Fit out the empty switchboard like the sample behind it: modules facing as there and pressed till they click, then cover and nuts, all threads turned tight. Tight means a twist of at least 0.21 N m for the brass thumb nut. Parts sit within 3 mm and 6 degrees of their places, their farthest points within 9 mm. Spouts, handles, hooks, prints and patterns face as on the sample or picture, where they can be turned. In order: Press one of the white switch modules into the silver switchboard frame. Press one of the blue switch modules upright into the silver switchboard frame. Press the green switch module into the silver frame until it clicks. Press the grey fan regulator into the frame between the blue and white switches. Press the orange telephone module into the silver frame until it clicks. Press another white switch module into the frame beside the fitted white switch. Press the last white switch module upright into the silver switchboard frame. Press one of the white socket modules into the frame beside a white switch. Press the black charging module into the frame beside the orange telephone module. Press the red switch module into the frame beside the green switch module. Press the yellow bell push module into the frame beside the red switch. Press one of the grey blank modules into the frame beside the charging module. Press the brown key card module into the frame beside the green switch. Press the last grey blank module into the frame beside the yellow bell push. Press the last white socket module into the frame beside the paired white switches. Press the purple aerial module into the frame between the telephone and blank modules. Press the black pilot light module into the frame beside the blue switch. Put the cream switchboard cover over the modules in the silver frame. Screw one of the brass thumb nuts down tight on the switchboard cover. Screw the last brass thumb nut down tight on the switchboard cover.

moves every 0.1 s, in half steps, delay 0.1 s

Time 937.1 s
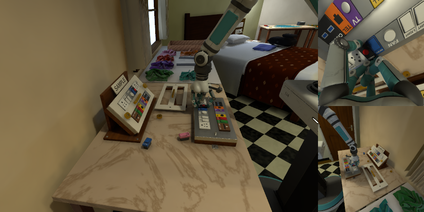C530 R548612443500600500401500516034t500455647i480507590m508512647r491512647l514504617e598467408

R502498499m500499499r501499499l501501498
Rt500509498m500499500r501499500
R502498501
hold
R500498500m499496498r500496498
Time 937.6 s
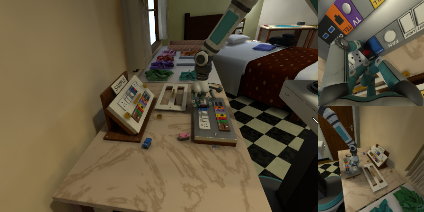C530 R548611443500600500401500516036t500456647i480507590m509515648r491515648l514504617e598467408

hold
Rt500497500m502500500r498500500
Rt500496501
Rt500496501
Rt500495501
Rt500497500
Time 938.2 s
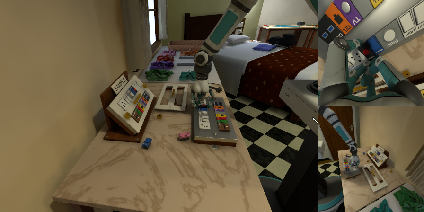C530 R548611443500600500401500516040t500452648i480507590m510515648r490515648l514504617e598467408

hold
Rt500498499
hold
Rt500498500
Rt500497500
Rt500497500
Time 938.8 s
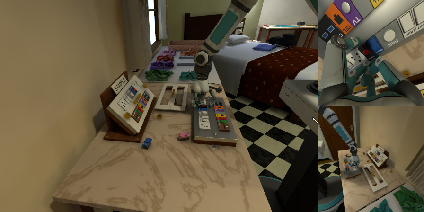C530 R548611443500600500401500516044t500446648i480507590m510515648r490515648l514504617e598467408

Rt500497500r499500500
Rt500497500
R500496500499500498500t500495500l503501496
R498476499497500489500t500496499
R500460500497500481500r499500500
R524470496496500476500
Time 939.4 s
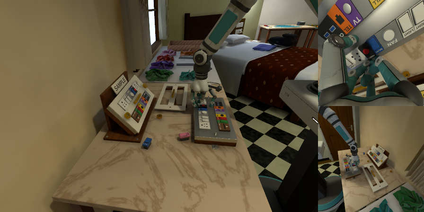C530 R548609443504600499401504516048t500441647i480507590m510515648r489515648l514504617e598467408

R548492492496500476500
R539510494498500485500
R517522498t500501500
R502534499
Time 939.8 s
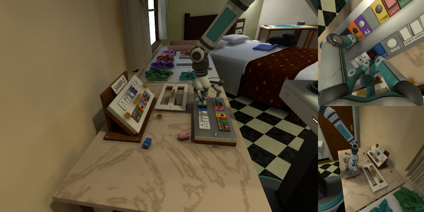C530 R555607442519598497403519515049t500440647i480507590m511515648r488515648l514504617e598467408

R499540496m501501501
R507540496
R514538493
R516536494
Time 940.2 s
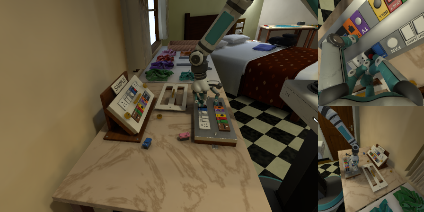C530 R553610442518598498403518515041t500441647i480507590m510506643r488507644l514504617e595469409

R516528496
R518502496
R521478498
R515478498m501505503r501505503
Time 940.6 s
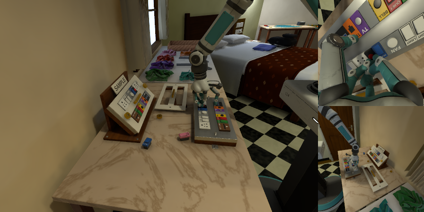C530 R553609442518598497403519515043t500441647i480507590m509509645r487509645l514504617e596469408

Rm501502501r500502501
hold
hold
hold
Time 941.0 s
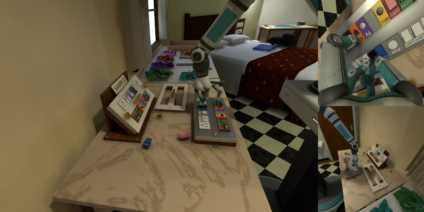C530 R555607442519598497403520515048t500441647i480507590m511515648r488515648l514504617e598467407

R502498501
hold
R502494501
R502488501
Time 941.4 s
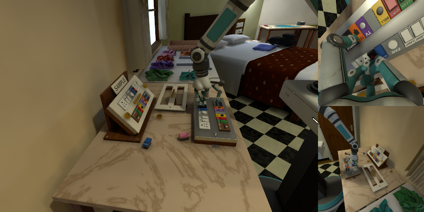C530 R555606442520598497403520515049t500441647i480507590m511515648r488515648l514504617e598467407

R493486502
R472490505
R464496505
R479500502
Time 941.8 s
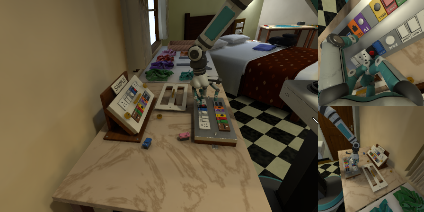C530 R551604442519598497403520515049t500441647i480507590m511515648r488515648l514504617e597467407

R496500501
hold
hold
Rm497497498r504496498
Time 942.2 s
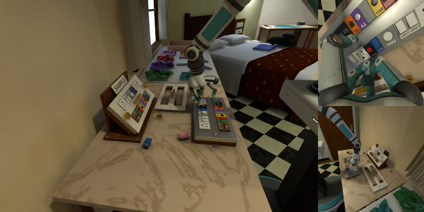C530 R549604443519598497403520515049t500441647i480507590m511515648r488515648l514504617e596469408

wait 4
Rm500499500
hold
hold
hold
R518500496
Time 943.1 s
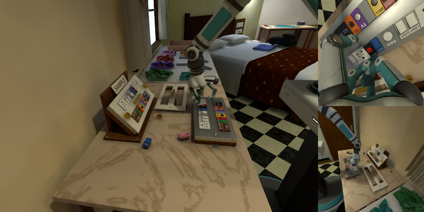C530 R549604443519598497403520515042t500441647i480507590m508512647r492511647l514504617e596469408

R535504495
R539508494
R536510495
R521512498
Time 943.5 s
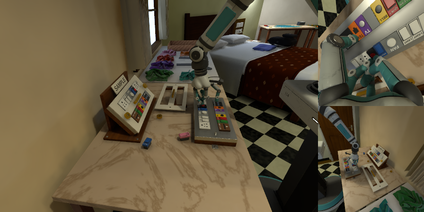C530 R555606442519598497403520515042t500441647i480507590m508511647r492511647l514504617e598467407

R509512498
R505510497
R504508499
R504508499m500501501r500501501
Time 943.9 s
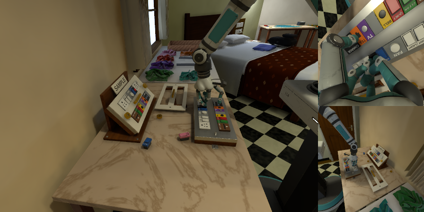C530 R557608441519598497403520515041t500441647i480507590m508511646r492511646l514504617e598467408

R504506499m500503502r500502502
R504496499m500504503r500504502
R504486499m501506503r500505503
R500486500m501506502r500505501
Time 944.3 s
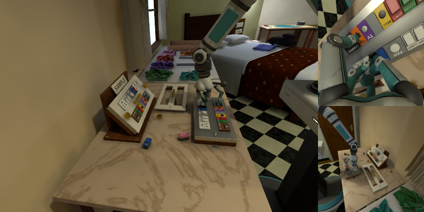C530 R557607441519598497403520515043t500441647i480507590m508512648r492512647l514504617e598467408

R500492500m500501500r500500499
Rm500497499r500498499
Rm500496498r500497499
hold
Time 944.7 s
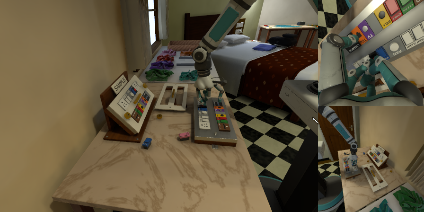C530 R557606441519598497403520515045t500441647i480507590m509514648r492513647l514504617e599466407

R500500500
R498502501
R500512500
R502522499
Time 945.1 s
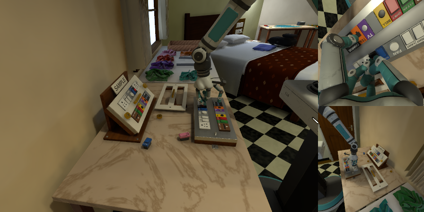C530 R557607442519598497403520515043t500441647i480507590m509512647r492512647l514504617e599467407

R503524497
R504528495r500503501
R505536495m500507504r500508504
R505538495m499511505r500514506
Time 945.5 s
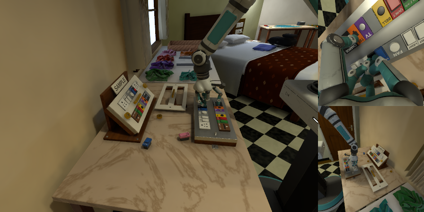C530 R556610441519598497403519515036t500441647i480507590m508505643r492504643l514504617e597468408

R501528498m498516506r502520507
R502530499m498521507r500523508
R500528500m500523508
R498522499
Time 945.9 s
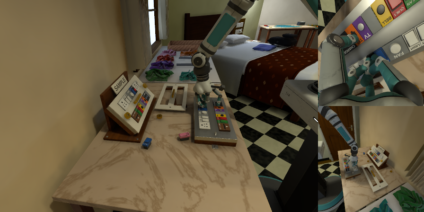C530 R556612441519598497403519515035t500441647i480507590m508503641r491503641l514504617e595470409

R504492501
R510462503
R503464503t500502499m501506504r502508504
Rm499497501r504499501
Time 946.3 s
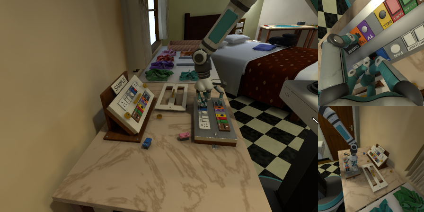C530 R557607441519598497403520515053t500441646i480507590m508521649r491521649l514504617e598467408

Rm500491498r501492498
Rt500500501r500493498
Rt500498501m500496498r499495498
R501496504m500498499
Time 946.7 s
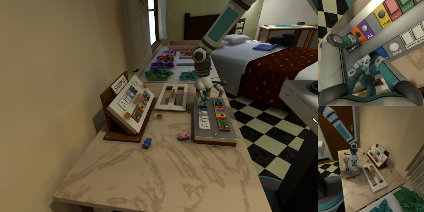C530 R557606441520598497403520515043t500442646i480507590m508513648r492513648l514504617e599466407

R495494511
R478492534501500502500
R460492557502500507500
R443498582502500509500
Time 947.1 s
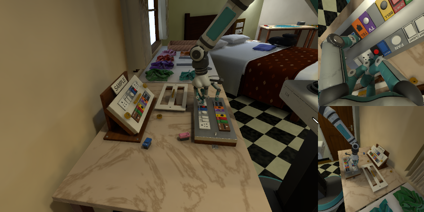C530 R553605447518598497403518515042t500441647i480507590m509512647r492512647l514504617e598467409

R430502599501502511500
R423508608503502511500
R425510608503500511500
R425510608503500513500
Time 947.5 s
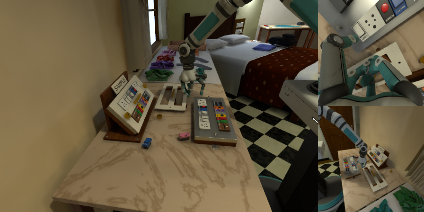C530 R537606469511599498402511516042t500441647i480507590m508512647r492512647l514504617e592477418

R424510606503502513500
R433512594503502511500
R444512578504500509500
R463506552502500507500
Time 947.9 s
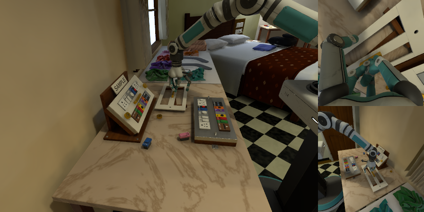C530 R521609491503600499402503517042t500441647i480507590m508512647r492512647l514504617e585495430

R481504526503500505500
R494500509
hold
hold
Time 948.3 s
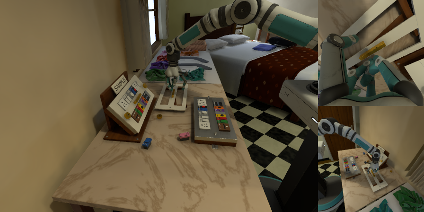C530 R517610497501600500401501517042t500441647i480507590m508512647r492512647l514504617e583503434

hold
hold
hold
R499498496
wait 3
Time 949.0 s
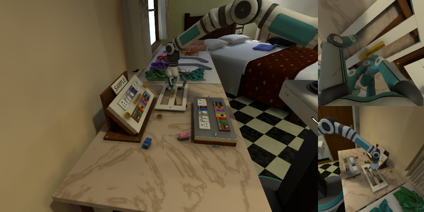C530 R516610496500600500401500517042t500441647i480507590m508512647r492512647l514504617e583503433

Rt500521500m505507500r495507500
Rt500516504
Rt500515503r496505500
Rt500517501
Rt500521498
